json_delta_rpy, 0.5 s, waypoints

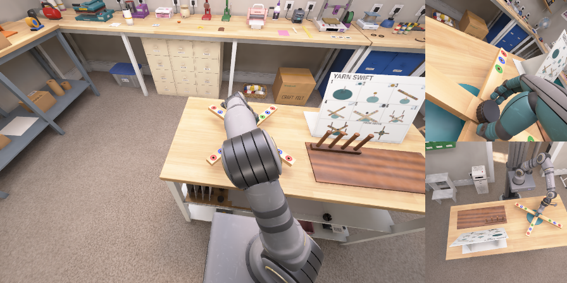R 539 82 96, -1 1 -100, 65 -76 -1, 43, tips 13 11 104, 20 67 105, 6 67 105. Base. Head 8 52. Camera 14 170 643, 61 8 -79, 14 -99 0

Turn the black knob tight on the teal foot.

{"arm": {"position": {"x": -2.4, "y": 2.1, "z": -2.5}, "rotation": {"roll": -0.1, "pitch": -0.3, "yaw": 59.1}, "grip": 0.53, "thumb": {"thumb_x": 0.2, "thumb_y": 1.1, "thumb_z": -0.3}, "index": {"index_x": -0.3, "index_y": -0.1, "index_z": 0.0}, "middle": {"middle_x": -1.0, "middle_y": 0.0, "middle_z": 0.0}}, "base": {"forward": 0.1, "left": 0.2, "turn_left": 0.0}}
